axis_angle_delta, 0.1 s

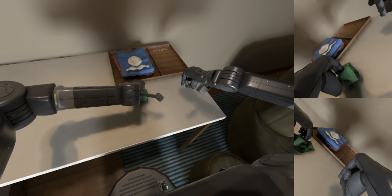R 458 -308 879, 26 7 -96, 93 25 27, 0, tips 21 44 81, 18 48 125, 6 44 74, -10 40 66, -22 39 60. L 487 -96 820, 15 -7 -99, -89 42 -16, 10, tips 16 -36 123, 21 -61 125, 4 -62 125, -13 -58 121, -27 -59 109. Base. Head -17 49. Camera 109 14 1326, 56 -22 -80, -30 -95 5

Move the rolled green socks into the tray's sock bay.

right position: 0.0 -0.1 -0.1; rotation: 0.34 -0.02 -0.94 0.1; thumb: 0.0 0.1 0.1; index: 0.0 0.1 0.0; middle: 0.0 0.0 0.0; ring: 0.0 0.0 0.0; little: 0.0 0.1 0.0
left position: 0.3 -0.2 0.5; rotation: 0.43 0.90 0.00 6.1; gripper: 0.0; thumb: 0.0 -0.9 -0.3; index: -0.1 0.6 -0.2; middle: 0.0 0.2 -0.1; ring: 0.0 0.0 0.0; little: 0.0 -0.1 0.0
base: 0.0 0.0 0.0
